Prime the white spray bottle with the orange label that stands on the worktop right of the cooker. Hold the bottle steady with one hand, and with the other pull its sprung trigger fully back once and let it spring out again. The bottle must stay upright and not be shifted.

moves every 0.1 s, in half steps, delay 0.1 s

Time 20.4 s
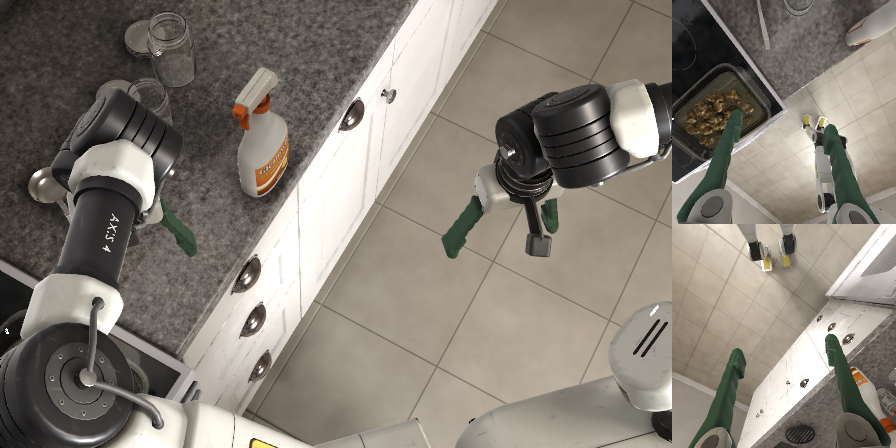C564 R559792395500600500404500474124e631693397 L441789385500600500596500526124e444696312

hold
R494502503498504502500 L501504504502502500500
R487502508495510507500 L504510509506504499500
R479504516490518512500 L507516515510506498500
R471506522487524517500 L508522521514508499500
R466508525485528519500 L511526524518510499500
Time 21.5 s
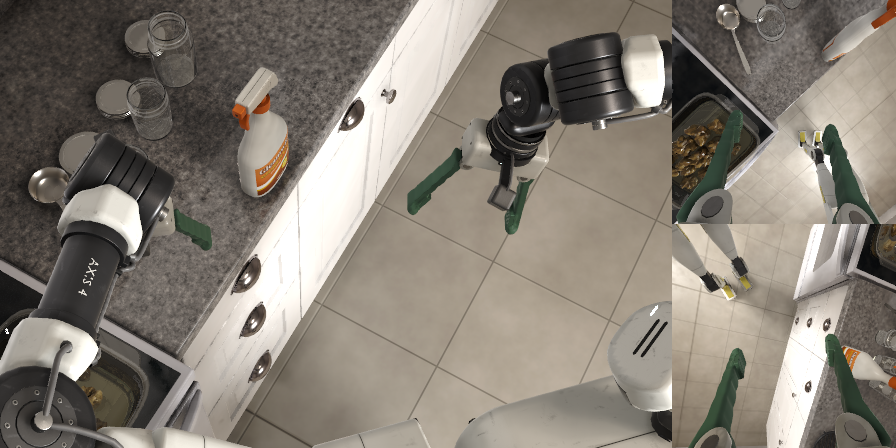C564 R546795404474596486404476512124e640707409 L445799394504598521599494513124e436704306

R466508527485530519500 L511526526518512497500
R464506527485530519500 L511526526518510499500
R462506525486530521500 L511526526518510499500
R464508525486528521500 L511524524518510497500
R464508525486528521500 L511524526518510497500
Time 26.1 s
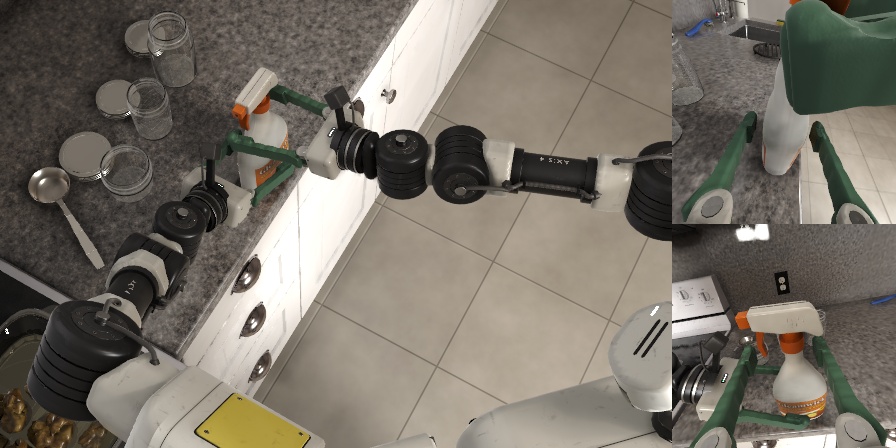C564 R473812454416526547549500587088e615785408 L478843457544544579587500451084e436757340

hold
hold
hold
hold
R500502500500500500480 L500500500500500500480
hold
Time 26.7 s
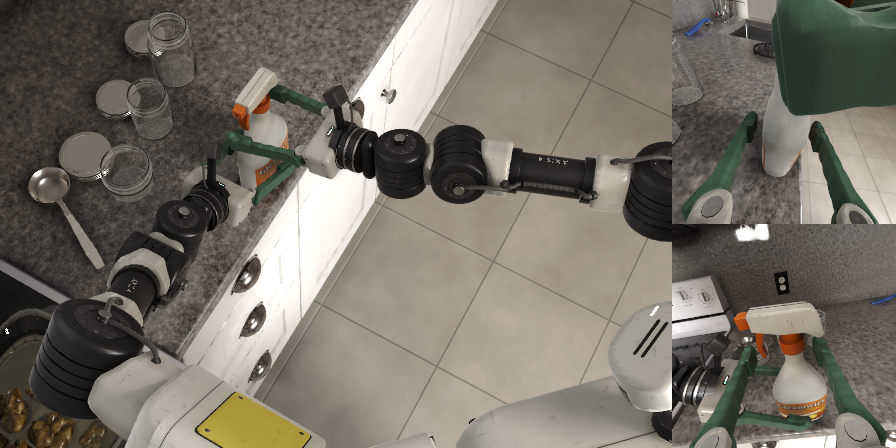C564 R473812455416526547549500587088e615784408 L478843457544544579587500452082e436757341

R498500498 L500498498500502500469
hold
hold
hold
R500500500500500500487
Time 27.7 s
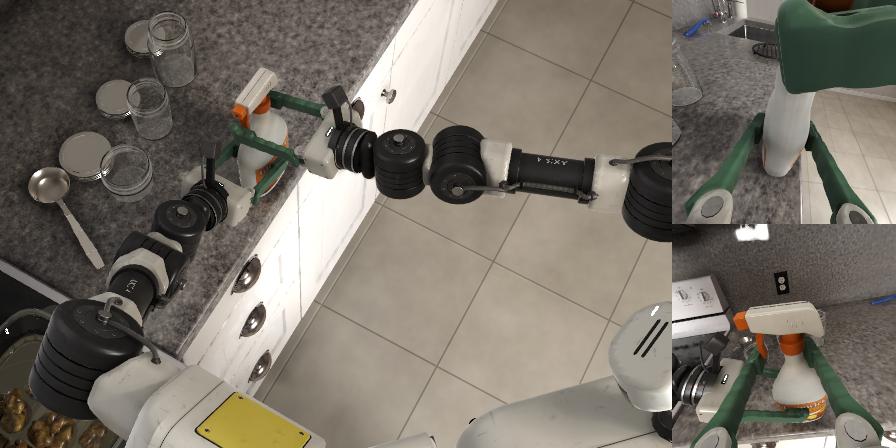C564 R472812455416526547549500587056e614785408 L478843457544544578587500451056e436757341

R500498498500500500490
R500498500 L500502500
R500498500498500500490
R502498502498500500490
R502498502498500502490
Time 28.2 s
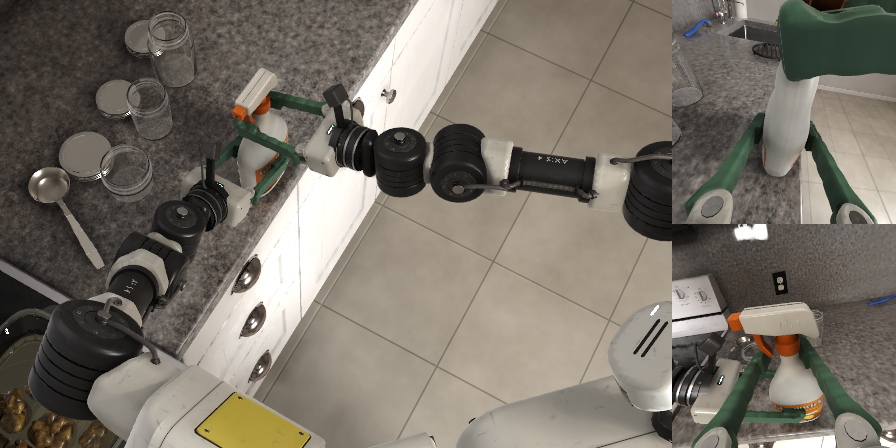C564 R473812456416526548549499587043e615784408 L478843457544543578587500451056e436757341

R502498502
hold
hold
R500498500498500500510
R500498498498500500520
R499498494
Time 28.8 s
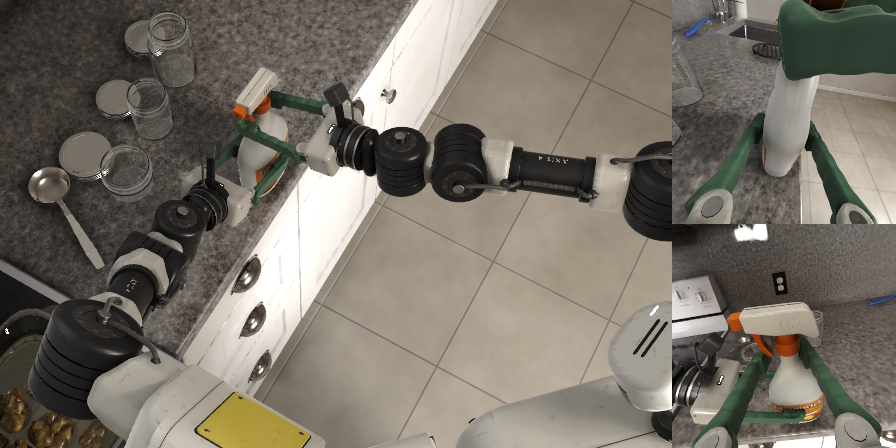C564 R473812456416526548549500587048e615784408 L478843457544544578587500451056e436757341

R499500494500500500530
hold
R498502498
hold
R500500498500500500516 L500502500500500500540
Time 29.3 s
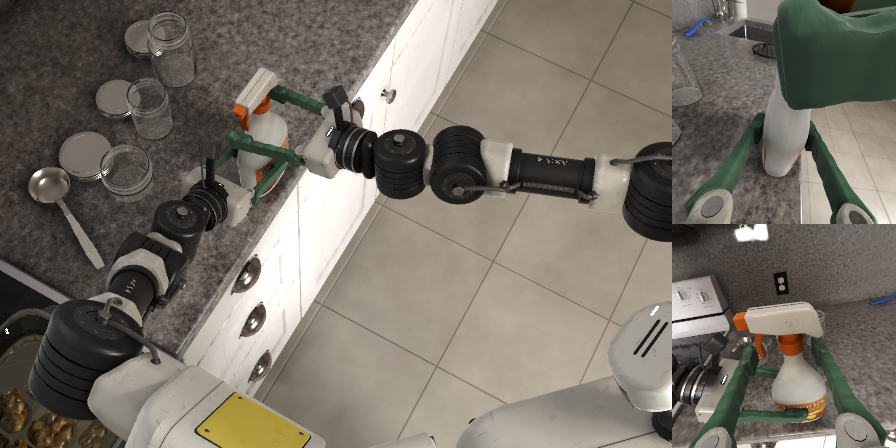C564 R473812455416526548549500587084e615784408 L478843457544543578587500451056e436757341

R509498492 L500502500500500500540
R522494486 L500502500500500500540
R539488480 L500500502500500500540
R552482472500500500524 L500498502500500500535
R563480466
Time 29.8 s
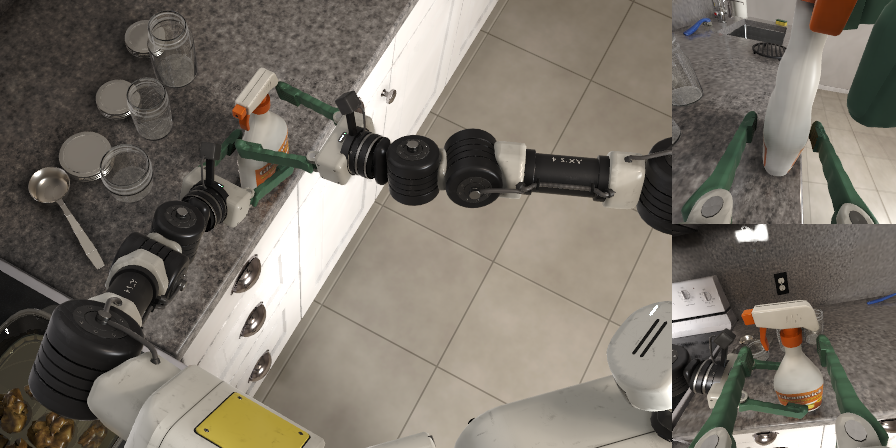C564 R478810451416526548549500587102e620785410 L477844457544544578587500451090e436757341

R568480463 L499496496
R568480463 L490488481
R564480464 L479478463500500500520
R558482465 L466468439
R551486468 L457458423500500500500
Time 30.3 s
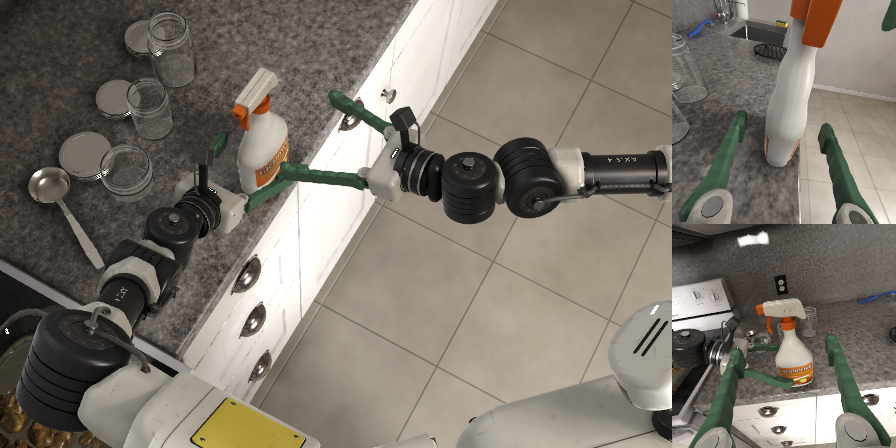C564 R496805441416526548549500587124e638786416 L474840451544544578587500451118e433755337

R540488476 L454454415
R530492484 L456454419
R521494490 L462460430
R513496493 L470470447
R506498497 L482484471
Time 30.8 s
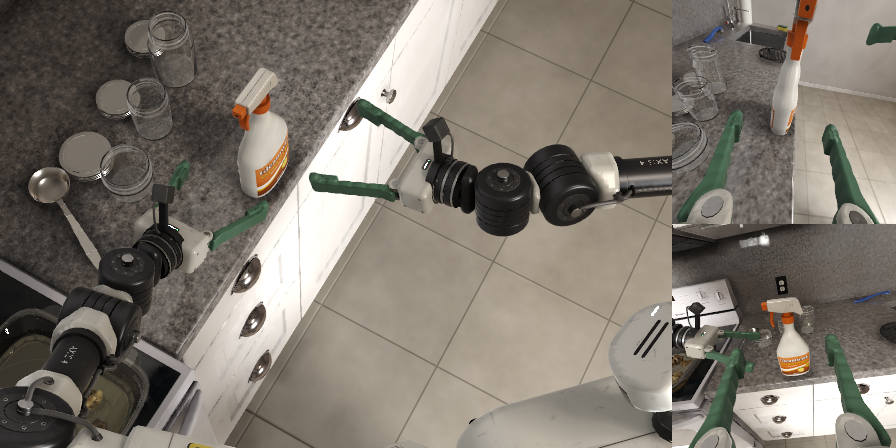C564 R505802436416526548549500587124e648786418 L463829431544544579588500452124e424746313

hold
L500502500
hold
hold
hold
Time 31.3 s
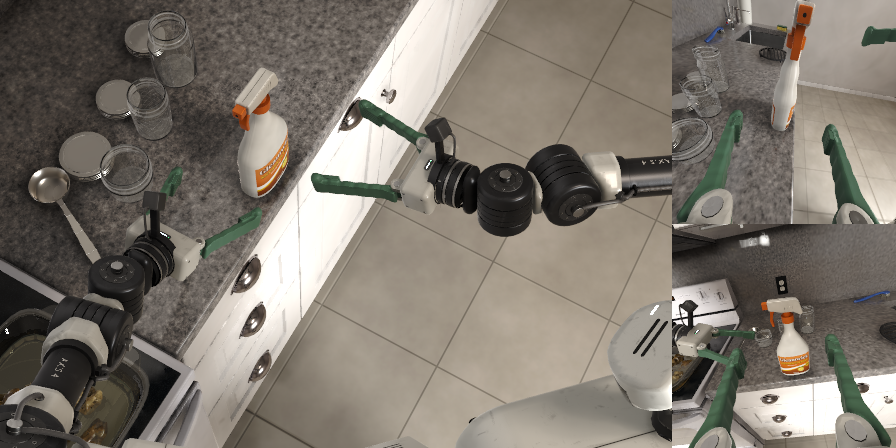C564 R506802436416526548549500587124e649785418 L462828429544544578587500451124e423745308

hold
hold
hold
hold
hold
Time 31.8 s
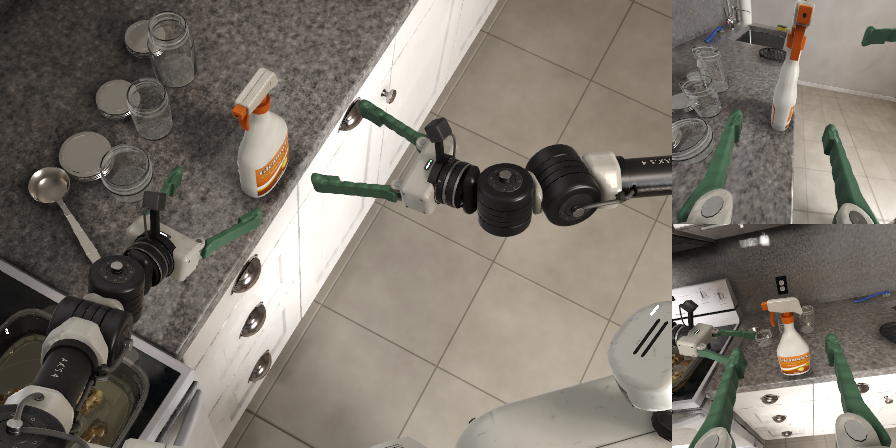C564 R506802436416526548549500587124e649785418 L462828429544544578587500451124e423745308

hold
hold
hold
hold
hold
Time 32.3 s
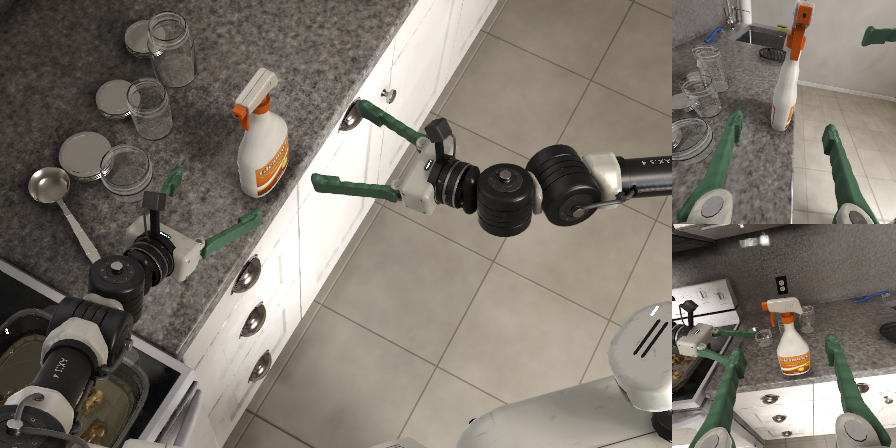C564 R506802436416526548549500587124e649785418 L462828428544544578587500451124e423745308

done
